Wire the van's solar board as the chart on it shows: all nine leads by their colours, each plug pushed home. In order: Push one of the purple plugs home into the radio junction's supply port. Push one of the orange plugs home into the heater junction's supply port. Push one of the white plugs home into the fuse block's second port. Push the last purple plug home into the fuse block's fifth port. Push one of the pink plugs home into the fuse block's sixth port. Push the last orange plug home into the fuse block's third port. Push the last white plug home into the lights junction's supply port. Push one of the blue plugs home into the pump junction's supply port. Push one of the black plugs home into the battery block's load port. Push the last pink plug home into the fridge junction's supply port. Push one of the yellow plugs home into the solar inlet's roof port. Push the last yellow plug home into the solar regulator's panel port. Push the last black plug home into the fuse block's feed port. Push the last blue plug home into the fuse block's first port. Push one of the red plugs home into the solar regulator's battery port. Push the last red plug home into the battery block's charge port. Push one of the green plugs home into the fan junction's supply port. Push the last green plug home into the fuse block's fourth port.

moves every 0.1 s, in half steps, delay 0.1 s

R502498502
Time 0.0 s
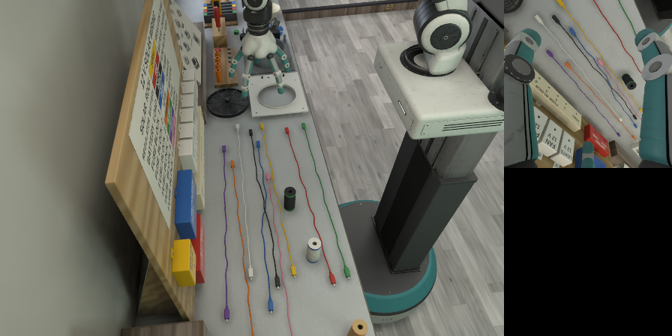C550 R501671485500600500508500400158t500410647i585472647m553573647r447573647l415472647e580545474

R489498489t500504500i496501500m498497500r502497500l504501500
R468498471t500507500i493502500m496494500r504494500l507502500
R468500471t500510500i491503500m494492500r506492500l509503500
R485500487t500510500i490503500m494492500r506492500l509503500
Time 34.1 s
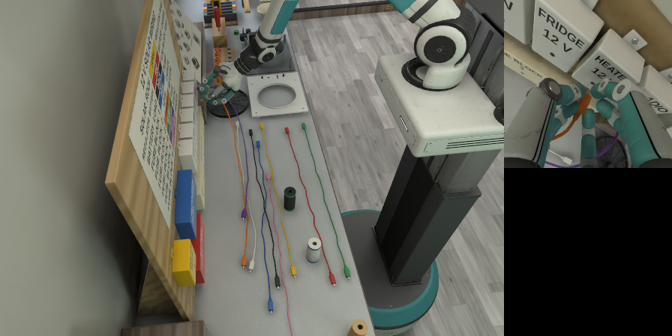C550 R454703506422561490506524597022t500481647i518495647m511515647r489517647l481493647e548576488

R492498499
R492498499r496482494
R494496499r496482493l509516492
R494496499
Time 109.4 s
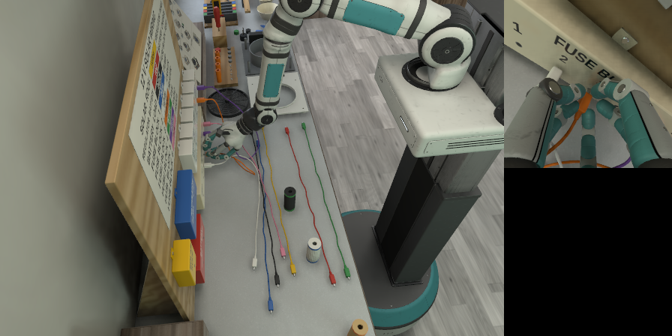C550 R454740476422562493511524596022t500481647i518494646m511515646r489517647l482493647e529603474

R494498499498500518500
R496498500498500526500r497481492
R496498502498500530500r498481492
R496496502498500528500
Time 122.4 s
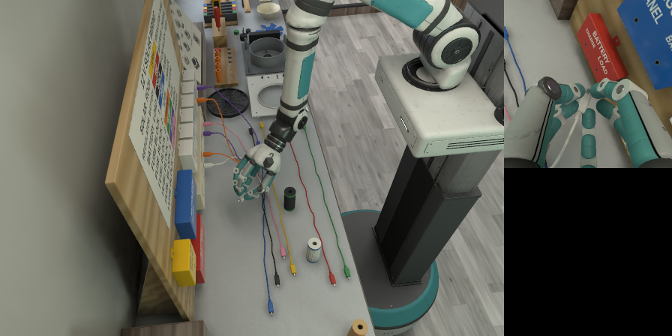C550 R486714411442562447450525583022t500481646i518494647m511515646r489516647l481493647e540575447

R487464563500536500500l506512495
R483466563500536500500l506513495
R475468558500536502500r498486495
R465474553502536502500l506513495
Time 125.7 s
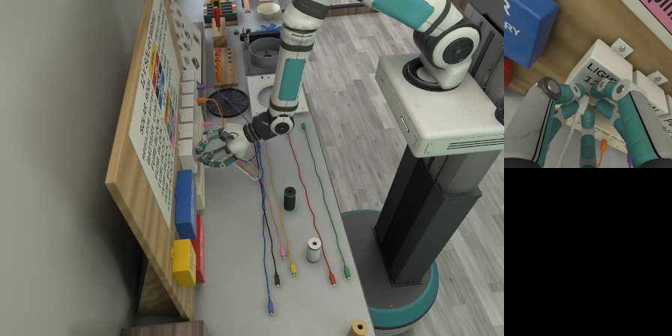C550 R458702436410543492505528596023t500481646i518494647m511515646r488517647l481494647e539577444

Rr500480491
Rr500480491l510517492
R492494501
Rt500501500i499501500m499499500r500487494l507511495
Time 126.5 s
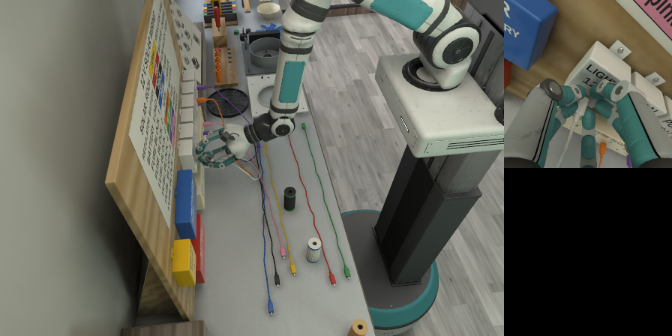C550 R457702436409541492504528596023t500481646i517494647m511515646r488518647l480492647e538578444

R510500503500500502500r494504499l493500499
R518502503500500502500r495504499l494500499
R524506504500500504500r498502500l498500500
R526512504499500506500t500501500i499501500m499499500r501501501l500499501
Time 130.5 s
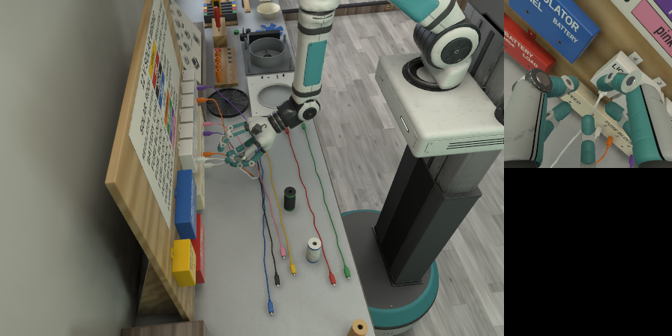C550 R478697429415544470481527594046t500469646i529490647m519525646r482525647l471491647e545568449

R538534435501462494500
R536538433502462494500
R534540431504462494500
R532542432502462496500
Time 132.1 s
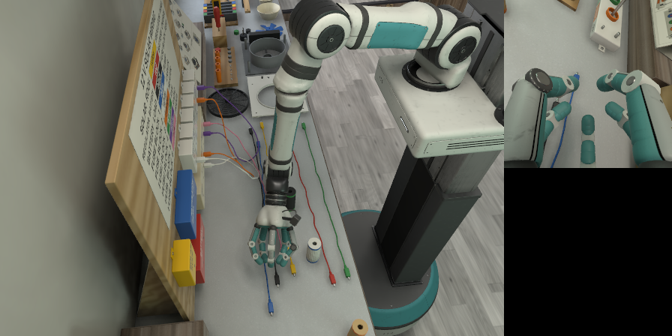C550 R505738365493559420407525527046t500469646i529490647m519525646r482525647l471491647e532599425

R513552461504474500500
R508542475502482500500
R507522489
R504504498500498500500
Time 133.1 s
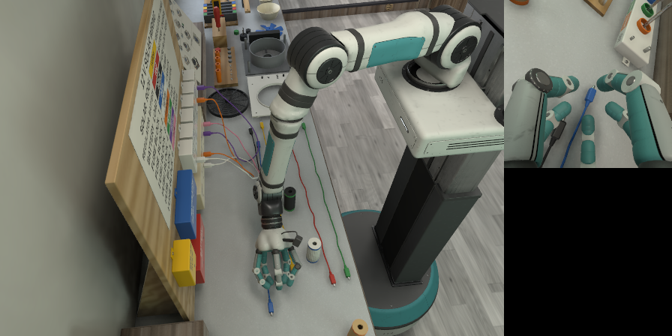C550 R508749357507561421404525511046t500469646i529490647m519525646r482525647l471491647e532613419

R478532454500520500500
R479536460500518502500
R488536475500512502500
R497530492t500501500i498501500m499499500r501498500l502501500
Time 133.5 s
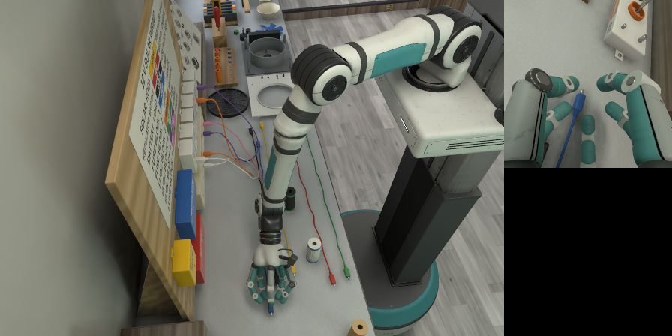C550 R503756348497561421406525523046t500469646i529490647m519525646r482525647l471491647e534621413

R502516500t500505500i495502500m497496500r503496500l505502500
R502506502r503496500
R502504500t500505500i495501500m497496500r502496500l505502500
Rt500505500i495501500m497496500r502496500l505502500
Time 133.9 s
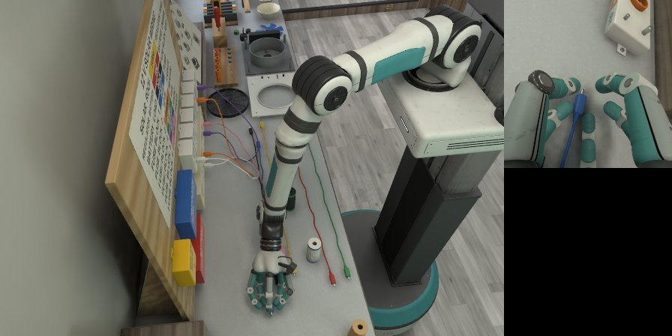C550 R502760347495561421406524525039t500473646i526492647m517523647r485522647l475492647e534625412

Rt500505500i495501500m497496500r502496500l505502500
R502502502t500505500i495502500m497496500r502496500l505502500
Rt500505500i495502500m497496500r499500500l500501500
R504500502t500505500i495502500m497496500
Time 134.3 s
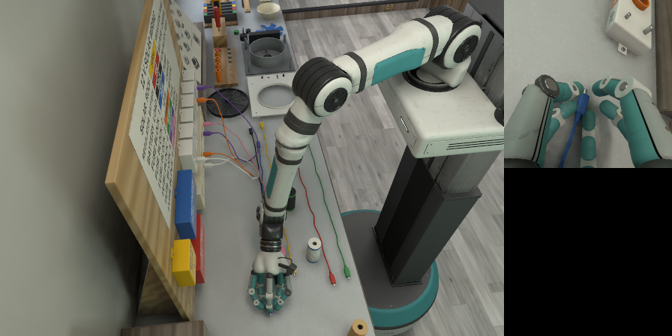C550 R502761346494561421406524525028t500478646i521493647m513518647r488519647l480492647e534626411

Rt500505500i495502500m497496500l498501499
R502498502t500499500i500500499m499499500r500496500l502502500
R502492502t500498500r500495500
R502486502i502499500r501494500l503503500
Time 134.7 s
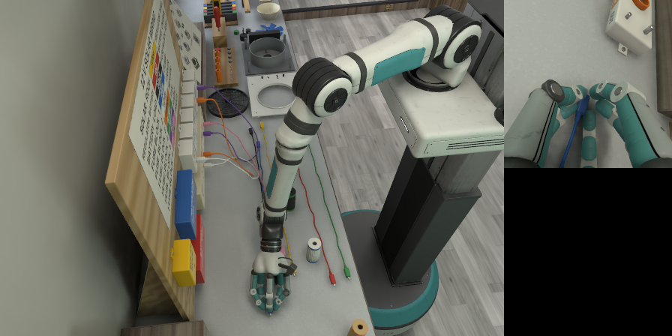C550 R502761346494561421406524525022t500484647i516495647m511514647r488519646l480492647e534626411

R502474500
R502462500r501495499l503504498
R502450502r500495499l504504498
R502442502r500494498l504505498
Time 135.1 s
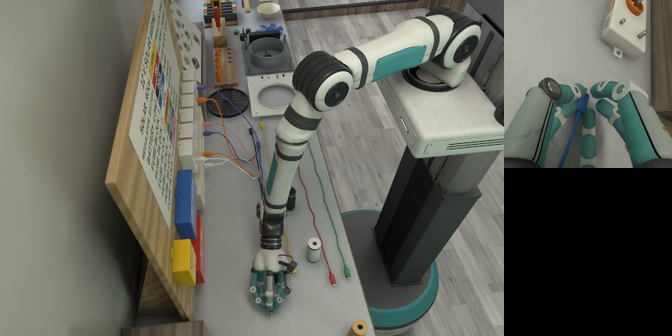C550 R502756346494561421406524525022t500481647i518494647m511515647r489517648l481492648e534621411

R500434502
R502436500l503506498
R502460502r500494498
R502486502r499493498
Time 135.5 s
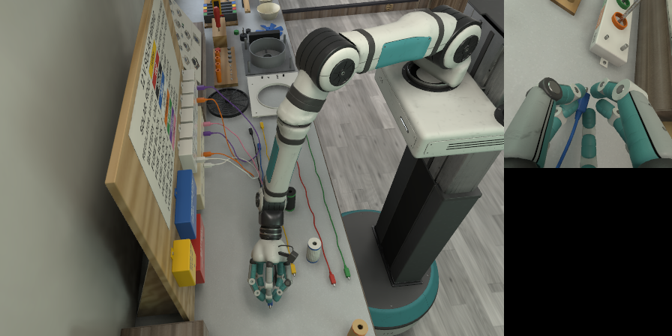C550 R502743346494561421406524526022t500481647i518494647m511515647r489517648l481492647e536608412

Rr499493497l503507497
hold
hold
Rr499492497l503508497
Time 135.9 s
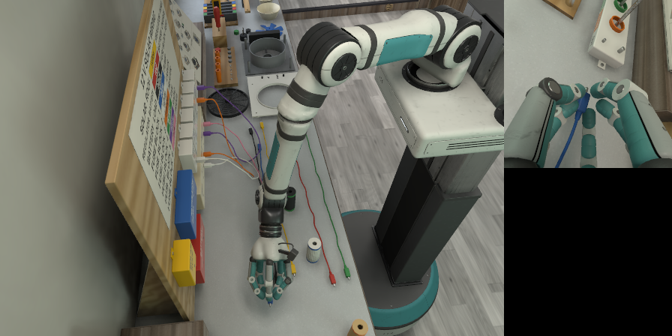C550 R502742346495561421406524525022t500481647i518494647m511515647r490517647l482492647e536607412

hold
R502494504500502500500
R498472522500508500500l504509497
R496448544500518500500r498491497
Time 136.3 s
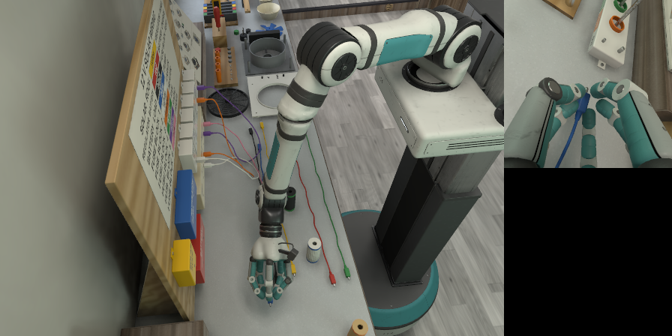C550 R502741347494561421407524526022t500481647i518494647m511515647r490517647l482492647e536607412

R492440568500524500500
R491446586500528500500l504510497
R488454595500528500500
R486460597500528500500
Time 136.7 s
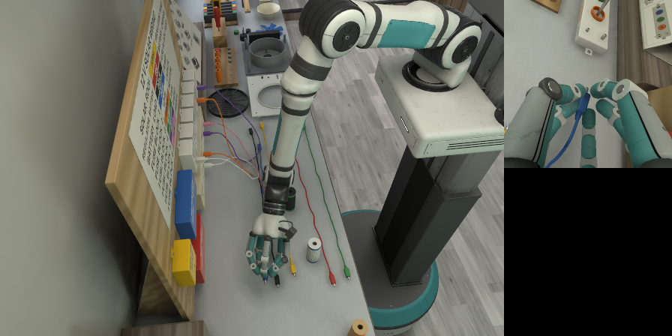C550 R500730360481562424412524542022t500481647i518494647m511515647r489517647l482492647e537593420

R486466599500528500500r498490497l504510497
R488468599500528500500
R488468599500530500500l504511497
R486470599500530500500r498489497
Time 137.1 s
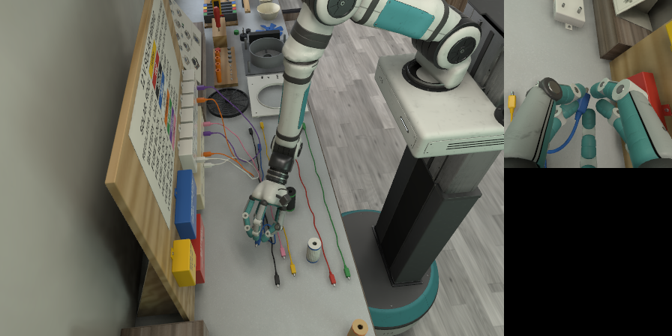C550 R496722382465562430424525560022t500481647i518494647m511515647r489517647l481493647e537584432

R486472601500530500500r498489496l505511496
R484472601500530500500r498488496
R484472599500532500500
R484472599500532502500
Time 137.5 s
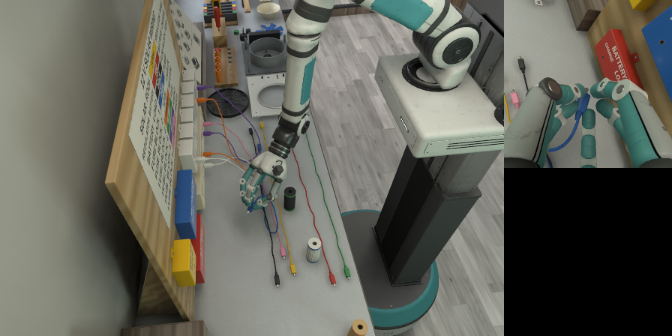C550 R492716405449562439440525576022t500481647i518494647m511515647r489517647l481493647e539577445

R482474601500532502500r498487495
R480474601500532500500l506512495
R480474601502532500500
R480476599502532500500r498487495
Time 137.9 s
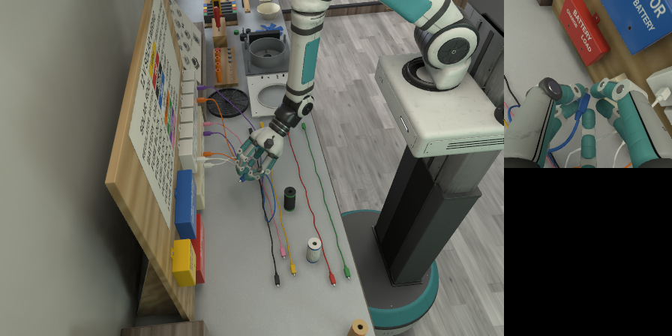C550 R487710428436561453460525588022t500481647i518494647m511515647r489517647l481493647e542571456

R476476598500532500500l506512495
R472478598500532500500r498486495
R468480598500532500500
R462482593500532500500
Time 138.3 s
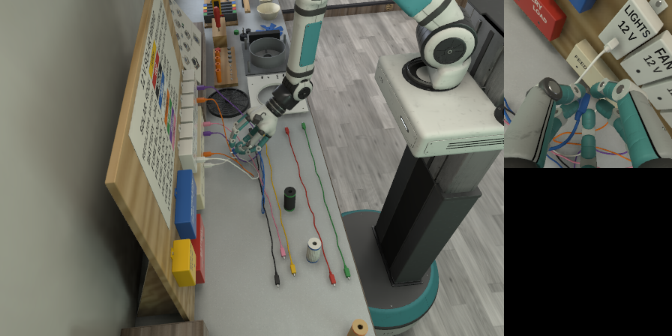C550 R481705450427561470482525595022t500481647i518494647m511515647r489517647l481493647e547567465

R453484580502530500500l507513495
R446488566502528500500r498485495
R446496542500522500500l507513494
R454500522500514500500r498485494
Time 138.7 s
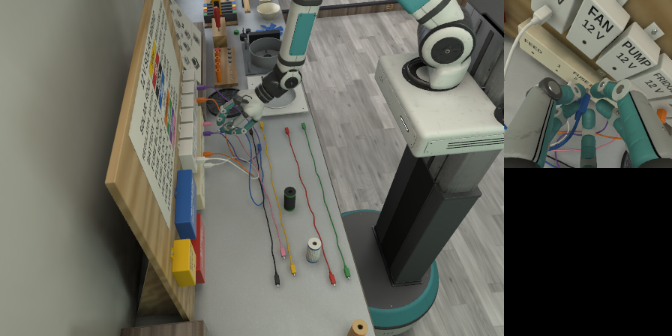C550 R470702469422561488504525597022t500481647i518494647m511515647r489517647l481493647e548566469

R473500508502508500500
Rr498484494
hold
Rl507514494
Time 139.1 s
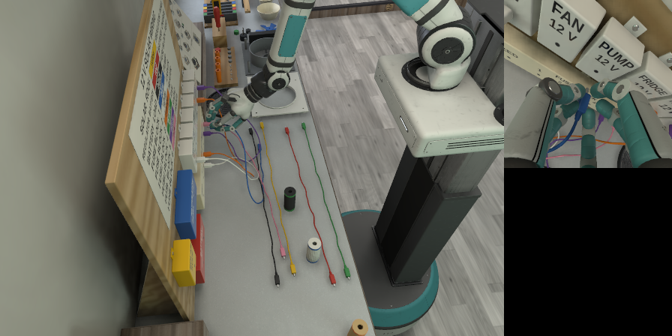C550 R463703472422562493511524596022t500481647i518494647m511515647r489517647l482493647e547568468

hold
R500498500r498484494
R490498501500506500500
R480498500500510500500r497483494
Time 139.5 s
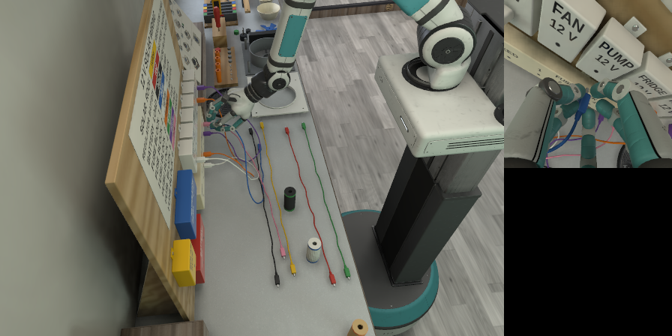C550 R463703472421562494511524596022t500481647i518494647m511515647r489517647l482493647e547568468

R476500498500508500500
R476500496r497483493l507515493
R480498498
R484498501
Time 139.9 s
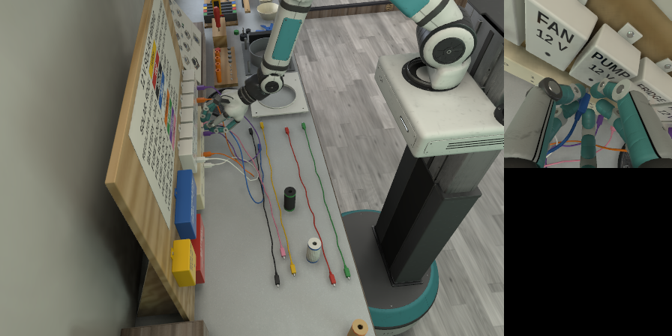C550 R458703471421562498516524596022t500481647i518494647m511515647r489517647l482493647e545570466

R490498501r497482493
R492496499
R494496499
R496498500500500502500l508516493
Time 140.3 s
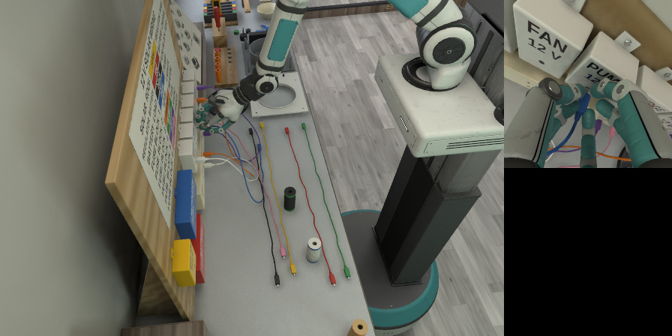C550 R455703471421562498516524596022t500481647i518494647m511515647r489516647l481493647e544570466

R496498500500500504500
R496498500499498508500
R496498500498496518500l509516493
R496498500498494526500r498482493
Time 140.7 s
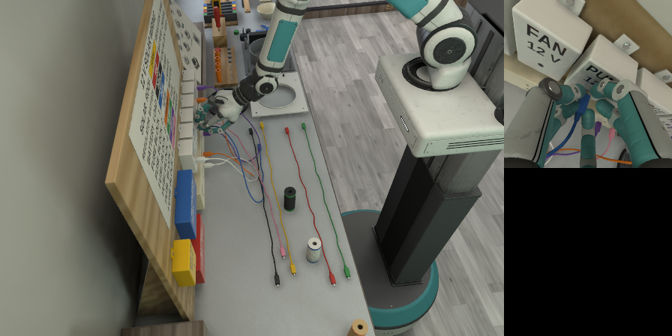C550 R454703471420560497515525596022t500481647i518494647m511515647r489516647l481493647e543571466

R496498500500492528500r498481493l509517493
R496498500500494528500
R496496500498496520500l510517493
R494496500
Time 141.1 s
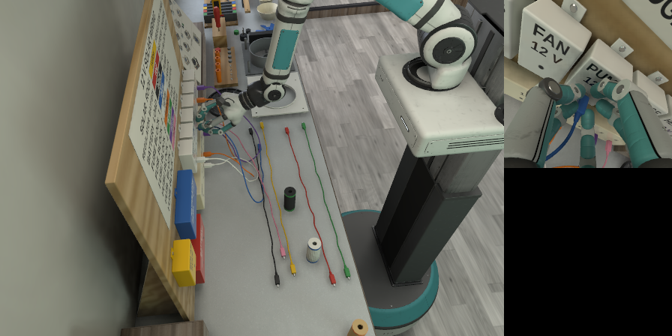C550 R454703471410544493506527596023t500481647i518494647m511515647r488516647l480494647e540578469

Rl511517492
Rr500480492
Rt500502500i498501500m499498500r500489496l507509496
R494496499t500501500i499501499m499499499r501495498l504503498
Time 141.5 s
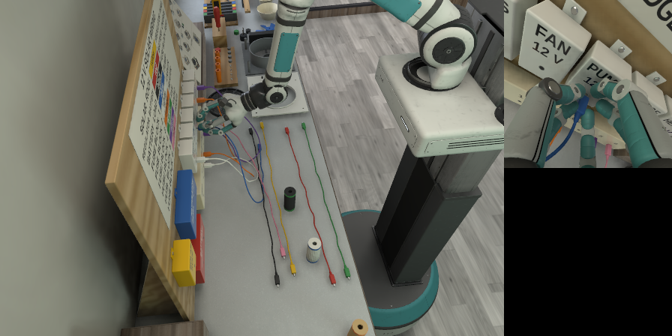C550 R455702471409542492505528596023t500481647i518494647m511515647r488517647l480494647e539579470

R496498500t500502499i497501498m498497498r503494497l506504497
R498498500t500498500i500500499m500500499r501497498l503503498
R504498502t500494500i506498500m504505500r497501499l497501499
R508498503t500491501i510497501m506509501r495504500l493499500
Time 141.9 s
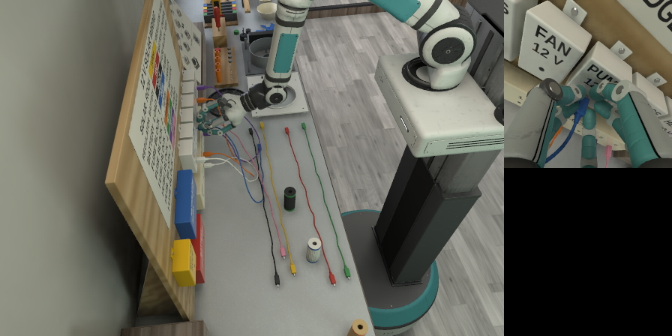C550 R454703471409541492504528596020t500482646i516495645m510513645r490517646l482492647e539579470

R516502503500500504500r494504500l493499500
R524508502499500506500t500496500r495504500l494500500
R526512502499500506500t500503500i499500501m499499501r500499501l502501500
R524514502499500508500t500507500i494502500m496495500r504495500l507503500
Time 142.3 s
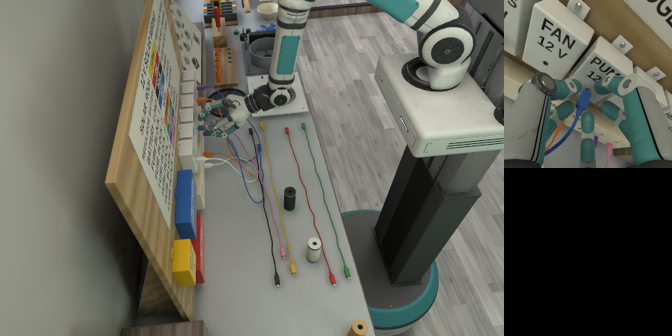C550 R457704471408538492504528596037t500474647i525492646m515521646r484522646l474492647e538580471

R518514502499500508500t500510500i490503500m494492500r507491500l511503500
R510512501499500506500t500511500i489504500m493490500r508490500l512504500
R506510501t500506500i495502500m497495500r503496500l506502500
R502504500t500504499i495502499m497495499r503496499l505502499
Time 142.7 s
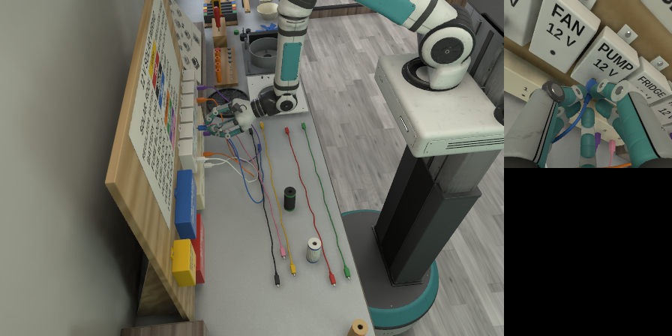C550 R460707471406534492502529596016t500485647i516495647m509513647r490513647l485495647e536585472

Rt500503499i495501498m497496498r503496498l505502498
R500498500t500506497i491502495m495493495r506492495l509503495
R496494502t500501500i498500500m500499500r501498500l501500500
R490492501t500502499i497501499m498497499r502498499l504501498
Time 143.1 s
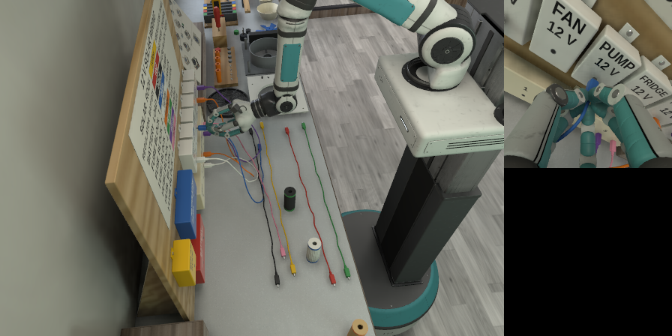C550 R460707471406534492502529596006t500489646i511496645m506509645r493509645l490497646e536586472

R486492501t500505498i493502497m496494497r504495497l508502496
R480496498t500499500i500500501m502501502r500501501l500499500
R474498498t500499501m504503503l499499501
R472498498i501500501m505503504
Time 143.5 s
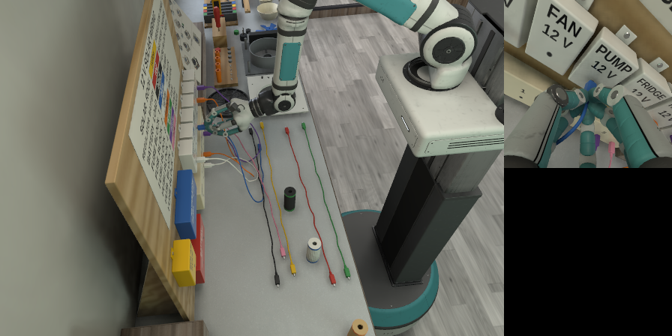C550 R458706472406534492503529596004t500489646i511496646m503507644r493509646l489496646e536585472

R476498498m506504504
Rm508505506
Rt500501500i499500499m508505505r503498499
R484500499t500505500m506504504r505495499
R490500499t500497500i501499499m507504504r502500499l500500499
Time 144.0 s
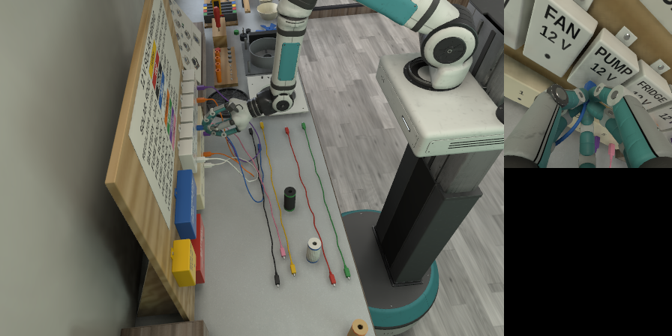C550 R458706472406534492503529596006t500489646i512496647m502507643r490511648l487496647e536585472

R492500499t500492500i505498499m510508504r499503498l496499499
R494500499t500487499i507497500m514512504r497506498l493498499
R498500500t500483500i510497501m518517505r495509499l490497500
R502496500500500500500i511497501m521522506r494510500l489496501
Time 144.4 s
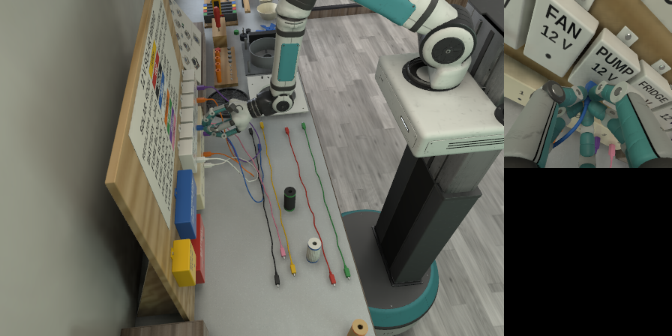C550 R457707471406534492502529596013t500483646i516495646m504509642r490513647l485495646e535586472

R508486503500500496500t500491500i511496500m518521504r493510500l489496500
R518476502501500492500m503506500
R524460502501500492500i505498500m497499499l495499500
R524454502501500492500m495495499
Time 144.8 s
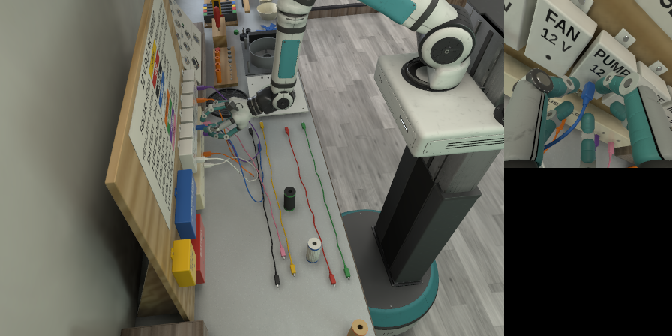C550 R459705471407537492503529596049t500469646i527491646m524530647r483523646l473491646e537582471

R516468503
hold
hold
hold
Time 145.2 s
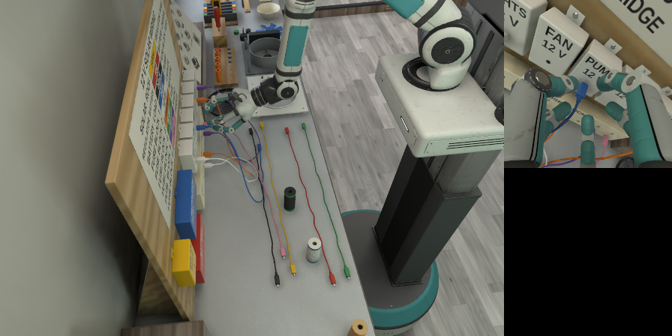C550 R462698472409540492504528596046t500469646i529490647m519525647r482525646l471491646e542574471

hold
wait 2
R502498498
hold
hold
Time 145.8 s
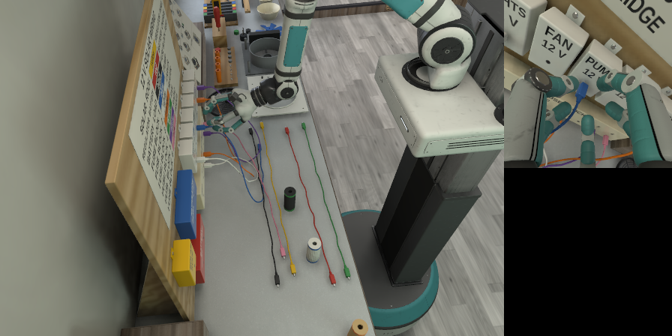C550 R462698472409540492504528596046t500469646i529490647m519525646r482525646l471491646e542574471

hold
R530486506500510498500
R557476513500520496500
R569486520501526494500
